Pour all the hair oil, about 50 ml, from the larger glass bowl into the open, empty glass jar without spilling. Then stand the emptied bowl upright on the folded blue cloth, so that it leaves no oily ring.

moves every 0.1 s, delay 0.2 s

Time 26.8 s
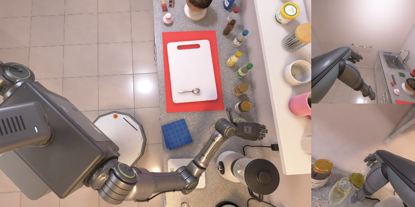C580 R630768264540592500591461490114t518487647i525629646m504621649r484618646l467615626e536753198 L396634390555576533543508410114t518513647i525376648m505376649r485375645l467377622e294598328

hold
hold
R498498500499500500500
hold
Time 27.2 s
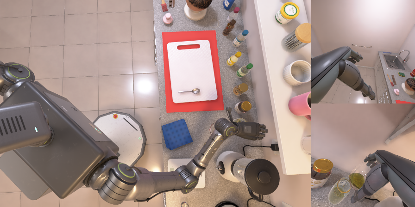C580 R630768264540592499591460491114t518487647i525629646m504621649r484618646l467615626e535753199 L396634390555576533543508410114t518513647i525376648m505376649r485375645l467377622e294598328

R499498500498500500500t496541505i494483504r501494501
hold
R499499500498500500500
hold
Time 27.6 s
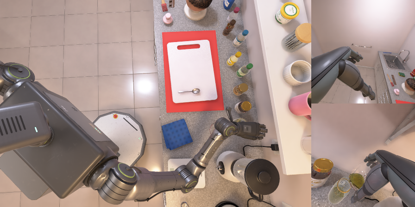C580 R630768265540592498591460492114t518486647i525629646m504621649r484618646l467615626e535753200 L396634390555576533543508410114t518513647i525376648m505376649r485375645l467377622e294598328

R498498500498500499500
hold
hold
R499498500499500500500
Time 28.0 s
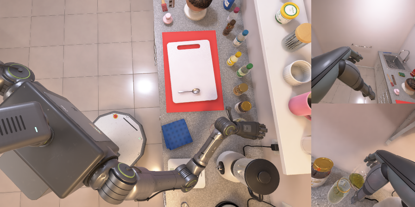C580 R630768265540591496591460492114t517485646i525629646m504621649r484618646l467615626e535753200 L396634390555576533543508410114t518513647i525376648m505376649r485375645l467377622e294598328

R499498500498500500500
hold
R499498500498500500500
hold
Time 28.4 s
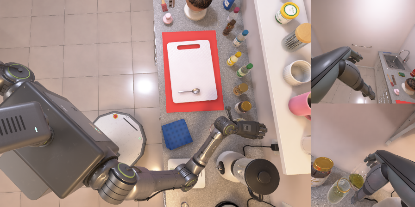C580 R630768265541591494591459493114t517485646i525629646m504621649r484618646l467615626e535754201 L396634390555576533543508410114t518513647i525376648m505376649r485375645l467377622e294598328

R499497500498500499500
hold
hold
R498498500499500500500
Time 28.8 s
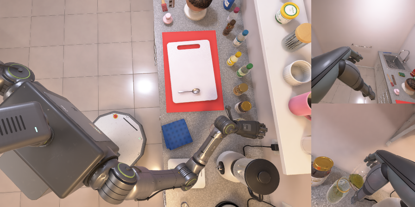C580 R630768265541591493591459494114t517485646i525629646m504621649r484618646l467615626e535754202 L396634390555576533543508410114t518513647i525376648m505376649r485375645l467377622e294598328

hold
Rt498542505i495484504m504470499
hold
hold
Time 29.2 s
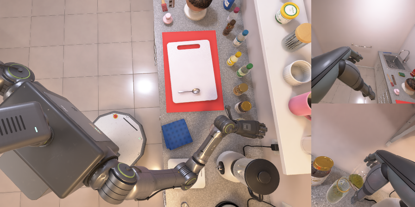C580 R630768265541591492591459494114t517485646i525629646m504621649r484618646l467615626e535754203 L396634390555576533543508410114t518513647i525376648m505376649r485375645l467377622e294598328

hold
hold
R499498500499500499500
R499498500498500499500
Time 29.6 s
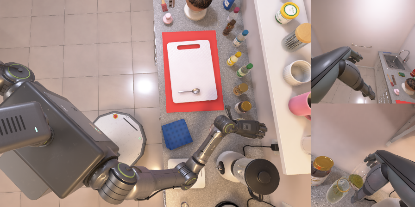C580 R630768265541591492591459494114t517486646i525629646m504621649r484618646l467615626e535754203 L396634390555576533543508410114t518513647i525376648m505376649r485375645l467377622e294598328

hold
R498498500498500499500
R498498500
R498498500498500500500
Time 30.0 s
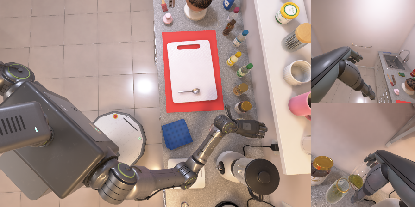C580 R630768265542590490590458495114t517486646i525629646m504621649r484618646l467615626e535754203 L396634390555576533543508410114t518513647i525376648m505376649r485375645l467377622e294598328

R499498500498500500500
R499498500498500500500
R499498500498500500500
R499498500498500499500
